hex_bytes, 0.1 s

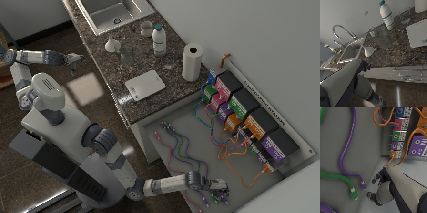R 281 1333 210, 44 64 -63, 82 0 57, 16, tips 15 25 124, 15 68 125, 7 43 74, -10 40 66, -21 39 60. L -526 1104 903, 0 100 0, -46 0 -89, 96, tips 15 12 123, 21 -106 124, 4 -106 125, -13 -107 122, -28 -104 102. Base. Camera 1375, -4 87 50, 100 4 0

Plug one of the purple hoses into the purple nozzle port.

848816829805804828D6A800800800800800800800800800800800800800800800800800800800800800000800800800800800800800800800800800800800800800800800800
